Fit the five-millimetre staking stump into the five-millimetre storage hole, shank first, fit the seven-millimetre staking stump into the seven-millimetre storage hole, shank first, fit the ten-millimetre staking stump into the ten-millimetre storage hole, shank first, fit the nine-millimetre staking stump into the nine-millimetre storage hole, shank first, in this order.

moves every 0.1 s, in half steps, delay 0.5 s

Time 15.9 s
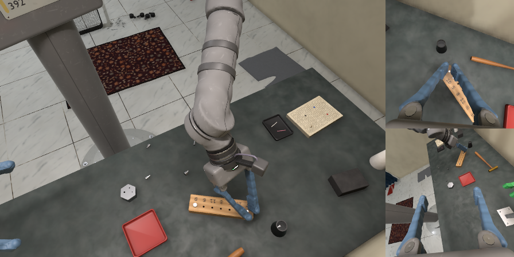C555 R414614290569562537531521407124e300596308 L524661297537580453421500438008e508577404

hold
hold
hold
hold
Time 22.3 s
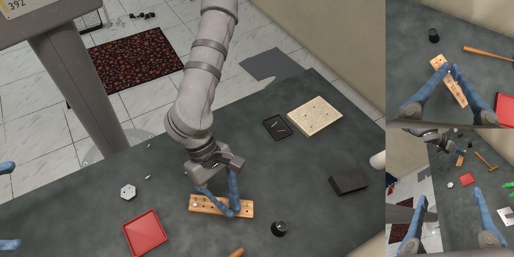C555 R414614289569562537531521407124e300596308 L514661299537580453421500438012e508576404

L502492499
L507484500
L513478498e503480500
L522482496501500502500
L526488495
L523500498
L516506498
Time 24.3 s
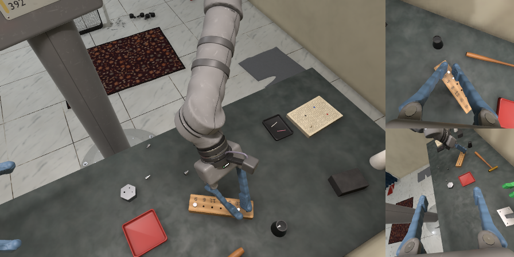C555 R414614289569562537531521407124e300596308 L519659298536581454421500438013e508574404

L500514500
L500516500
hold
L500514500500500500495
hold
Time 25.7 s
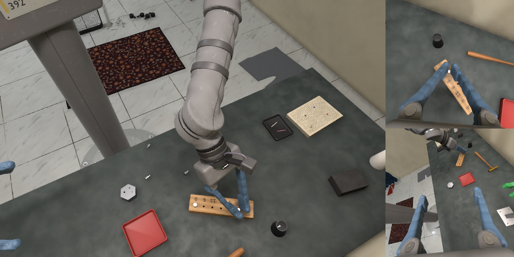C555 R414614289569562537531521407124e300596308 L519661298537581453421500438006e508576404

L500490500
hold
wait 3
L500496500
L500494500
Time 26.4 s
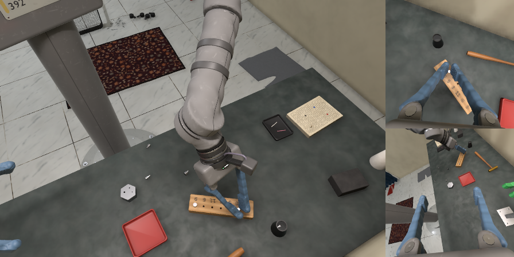C555 R414614289569562537531521407124e300596308 L519660298536581454421501438006e508575404

L500492500
L500492500
L500490500
L502486499
L510484497
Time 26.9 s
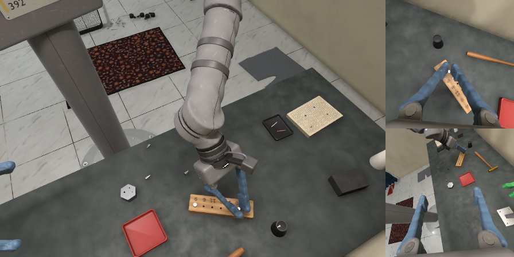C555 R414614289569562537531521407124e300596308 L519659298536581454421501438006e508574404

L520486497
L528494497
L526504495
L518510497
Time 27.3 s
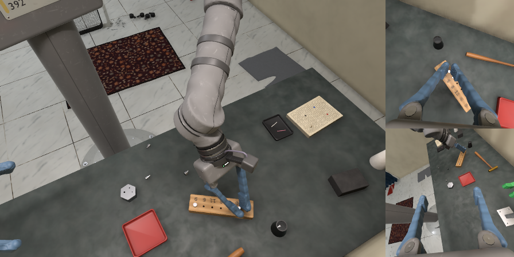C555 R414614289569562537531521407124e300596308 L519657298536581454421501438006e508573404

L509514498
L503512500
hold
L500504500
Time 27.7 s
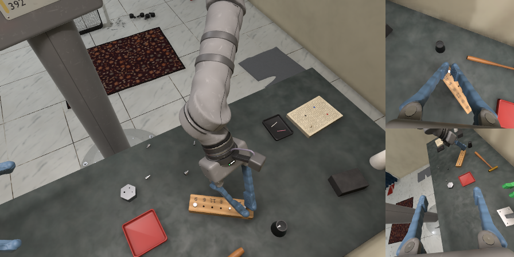C555 R414614289569562537531521407124e300596308 L523656297536581454421501438006e509573405

hold
hold
hold
hold
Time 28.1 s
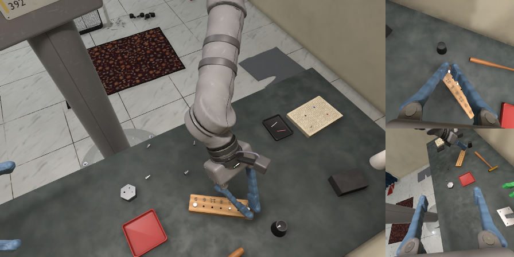C555 R414615289569562537531521407124e300596308 L524658297536581454421501438006e508574404

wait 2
L500502500
hold
L498504501
L498504501
L500506503
hold
L500504500
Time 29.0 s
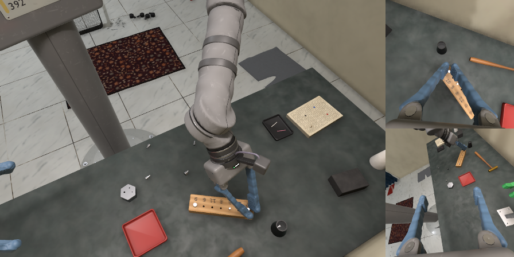C555 R414614289569562537531521407124e300596308 L524658297536581454421501438006e508575404

L500504500
hold
hold
hold
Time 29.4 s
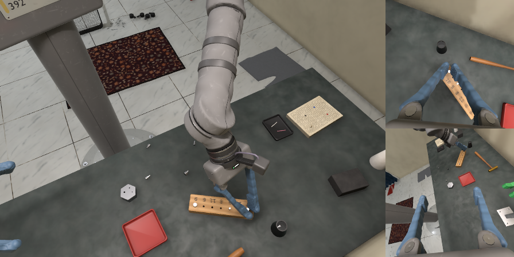C555 R414614289569562537531521407124e300596308 L524659297536581454421501438006e508575404

L500502500
L500504500
L500506500
L500506500500500500508
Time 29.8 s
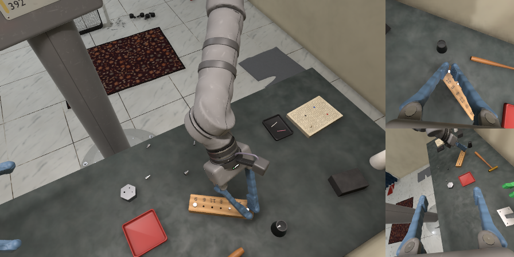C555 R414614289569562537531521407124e300596308 L524660297536581454421501438006e508576404

hold
hold
hold
hold
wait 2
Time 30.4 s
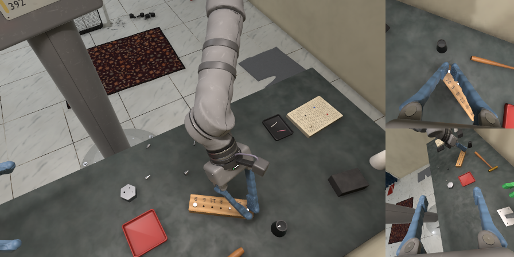C555 R414614289569562537531521407124e300596308 L524660297536581454421501438006e508576404

hold
L500496500
L500490500500500500503
L491484502500500500503
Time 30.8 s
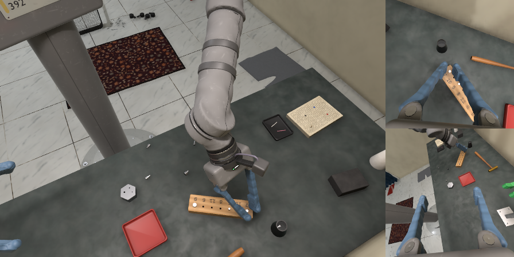C555 R414614289569562537531521407124e300596308 L524661297536581454421500438014e508576404

L480480503500500500503
L458482504500500500503
L442486505
L424494509501500502500
L417496509
L413498510e486484481
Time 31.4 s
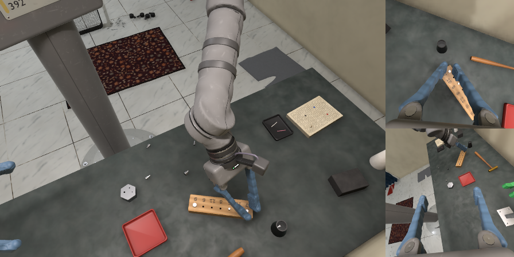C555 R414614289569562537531521407124e300596308 L523659298536581454421500438016e509575405

L414498508501500502500
L422500508
L436504507504498502500
L455510506
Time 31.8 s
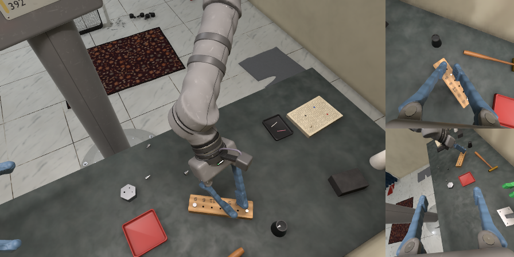C555 R414614289569562537531521407124e300596308 L513657299536581454421500438018e508572404

L472512503501500502500
L490514503
L496510501
hold
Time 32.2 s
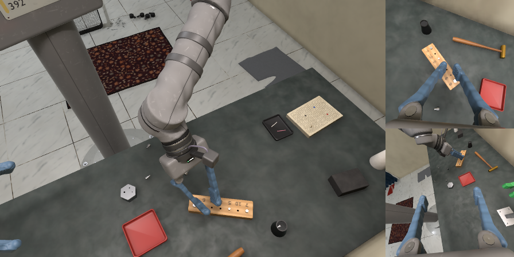C555 R414615289569562537531521407124e300596308 L498656300536582455421500438018e505570400

hold
hold
hold
hold
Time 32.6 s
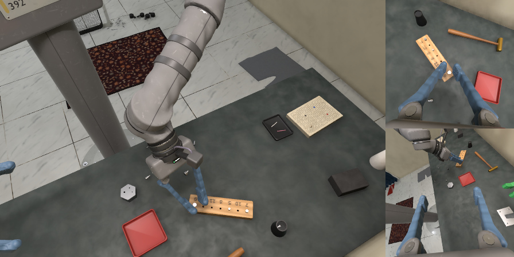C555 R414614289569562537531521407124e300596308 L493658301535582455422500438018e504571399

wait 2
L498504501
L498508501
L497510502
L497510500
L499514498
L500516500
L501516502
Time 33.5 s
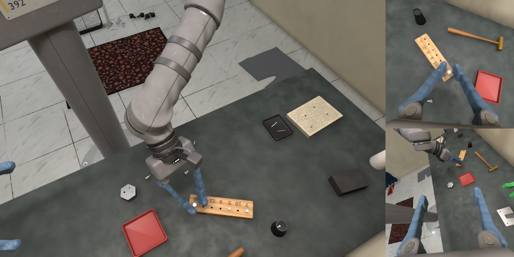C555 R414614289569562537531521407124e300596308 L493659301535582455421500438018e504572399

L501516502500500500492
hold
hold
hold
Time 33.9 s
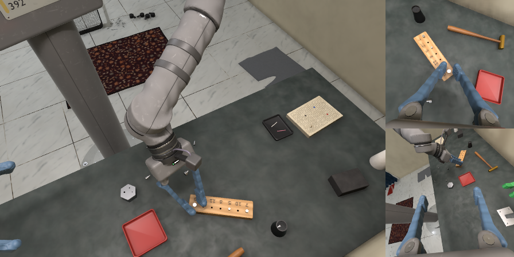C555 R414614289569562537531521407124e300596308 L493661301535582455421500438017e504573399

hold
L501514502501500502497
hold
hold
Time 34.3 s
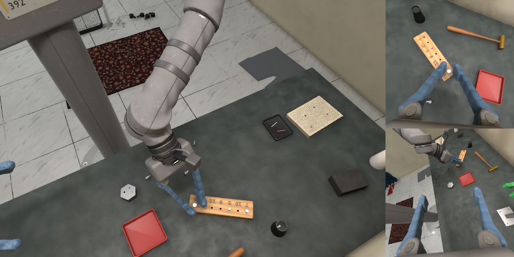C555 R414614290569562537531521407124e300596308 L493661301535582455421500438017e504573399

hold
L500514503502500499509
hold
hold
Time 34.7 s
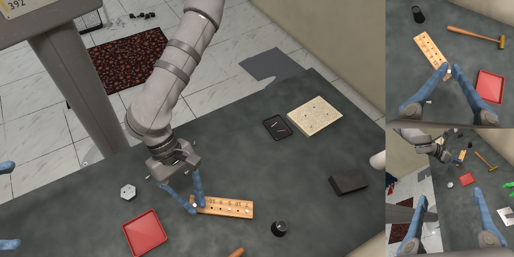C555 R414614289569562537531521407124e300596308 L493661301535582455421500438009e504573399

L501514502501500502500
hold
hold
L501512502
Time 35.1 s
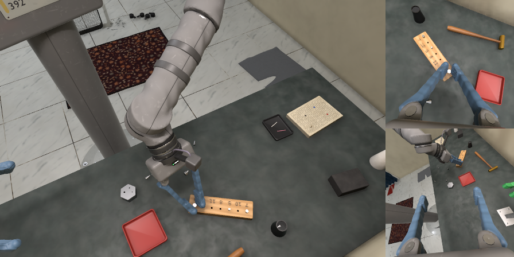C555 R414614289569562537531521407124e300596308 L493661301536582455421500438009e504573398

L501502502
L501498502
hold
L501498502
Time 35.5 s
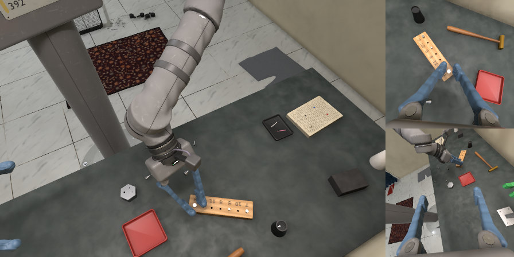C555 R414614289569562537531521407124e300596308 L493661301535582455421500438017e504573399

hold
hold
hold
L502500499
L500502497
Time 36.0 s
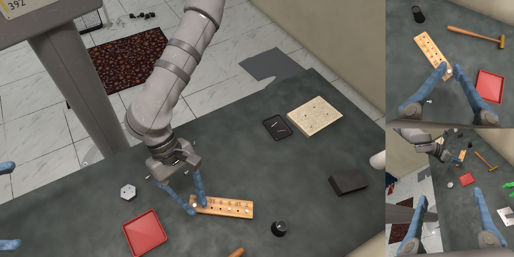C555 R414614289569562537531521407124e300596308 L493660301535582455421500438018e504573399

L500510497
L499516498
L500516500500500500497
L500516500500500500491
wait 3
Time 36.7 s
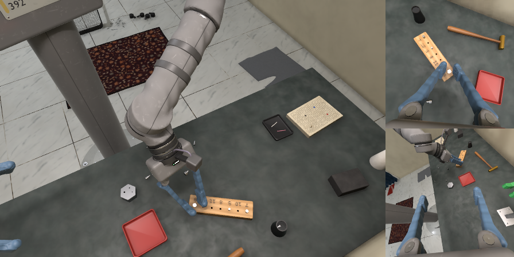C555 R414614289569562537531521407124e300596308 L493661301535582455421500438018e504573398

hold
hold
hold
hold
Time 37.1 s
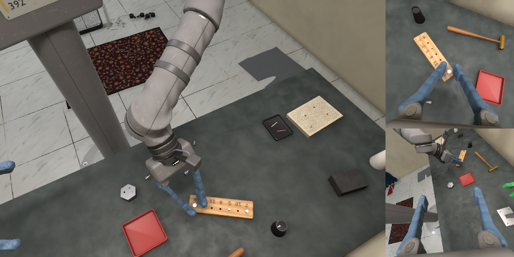C555 R414614289569562537531521407124e300596308 L493661301535582455421500438010e504573398

L502506503501498502500
L501500502500498503500
L501494502
L501492502
L500492500
hold
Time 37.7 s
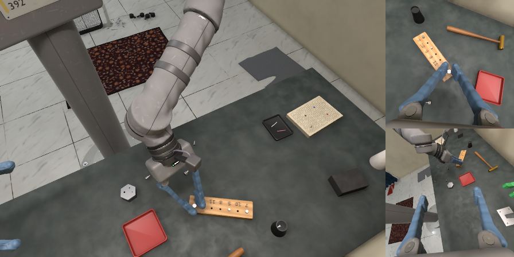C555 R414614289569562537531521407124e300596308 L493661301535582455421500438009e504573398

hold
hold
L500496500
L500494500
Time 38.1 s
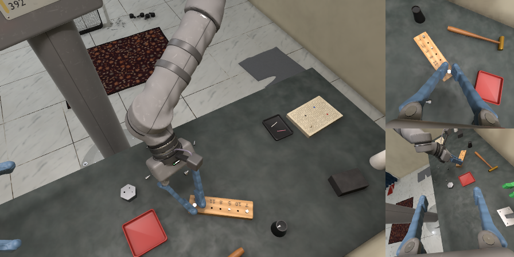C555 R414614289569562537531521407124e300596308 L493660301535582455422499438009e504573399

L502492499
L503490500
L503486500
L506484501
L520484497
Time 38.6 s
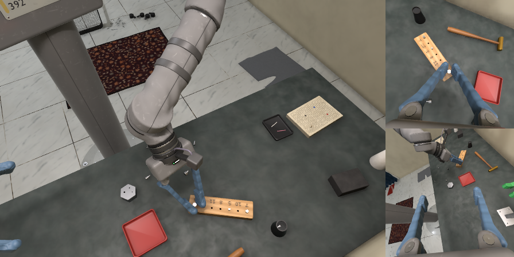C555 R414614289569562537531521407124e300596308 L493659301535582455422499438009e504573399

L538488494
L561492492
L576496491
L586498489
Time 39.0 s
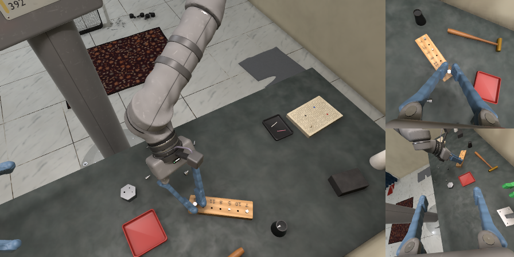C555 R414614289569562537531521407124e300596308 L493657301535582455422499438009e505571399

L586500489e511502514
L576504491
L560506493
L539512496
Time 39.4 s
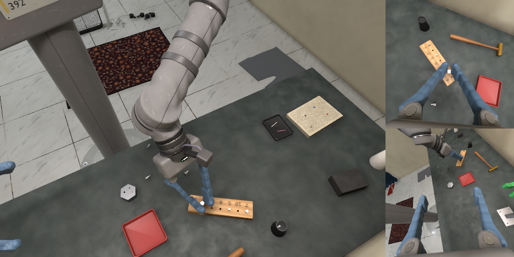C555 R414614289569562537531521407124e300596308 L501655300535582455422499438009e507571402

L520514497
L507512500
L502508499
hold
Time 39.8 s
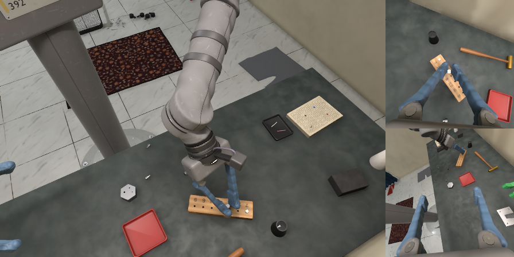C555 R414615289569562537531521407124e300596308 L515655298534582455422499438009e508572404

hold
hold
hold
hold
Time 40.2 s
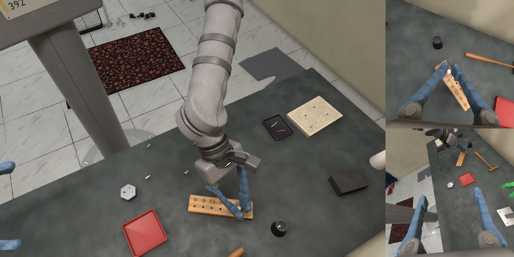C555 R414615289569562537531521407124e300596308 L519658298534582455422499438009e508574404

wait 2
L498502501
L498504501500502500500
L498506501
L500506500
hold
L500504500
L500504500
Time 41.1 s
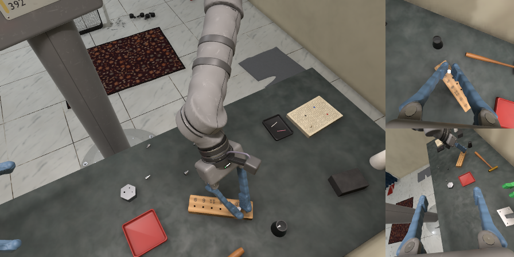C555 R414614289569562537531521407124e300596308 L519658297535582455422499438009e508574404

L500506500
hold
hold
hold
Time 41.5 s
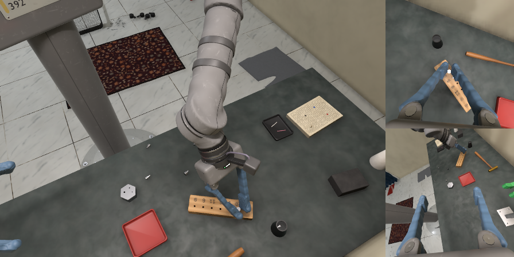C555 R414614289569562537531521407124e300596308 L519659298534582455421499438009e508574404

L500502500
L500500500
L500498500
L500494500
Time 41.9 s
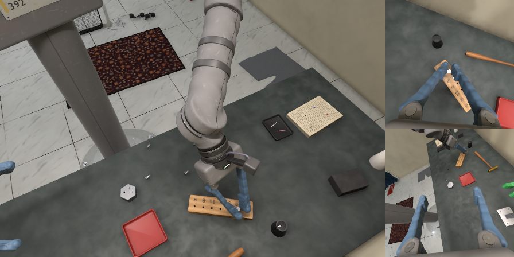C555 R414614289569562537531521407124e300596308 L519659298534582455421499438009e508575404

hold
L500494500
L500496500
hold
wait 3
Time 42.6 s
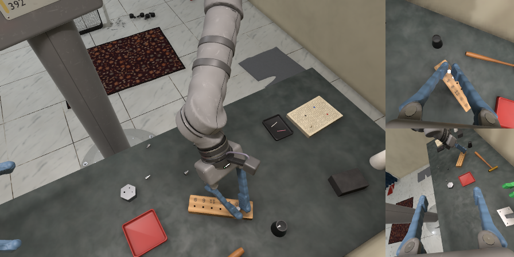C555 R414614289569562537531521407124e300596308 L519658298534582455421499438009e508574404

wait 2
L502504499
hold
L500506500
L500504500
L500506500
hold
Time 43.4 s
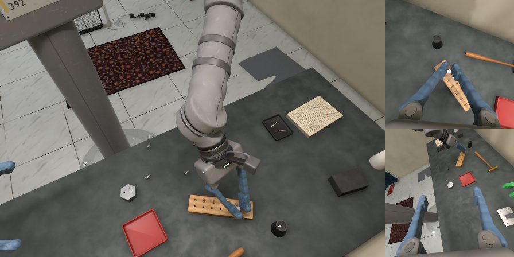C555 R414614289569562537531521407124e300596308 L519658298534582455421499438009e508574404

L500504500
L500506500
hold
hold
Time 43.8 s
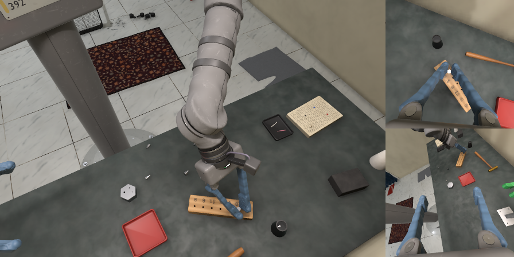C555 R414614289569562537531521407124e300596308 L519659298534582455421499438009e508575404

hold
L500502500
L500500500
L500498500
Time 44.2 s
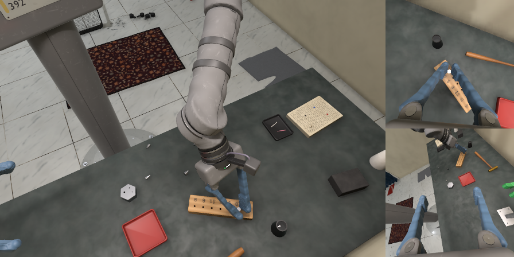C555 R414614289569562537531521407124e300596308 L519659297534582455421499438010e508575404

L500494500
hold
L500494500
hold
L500498500
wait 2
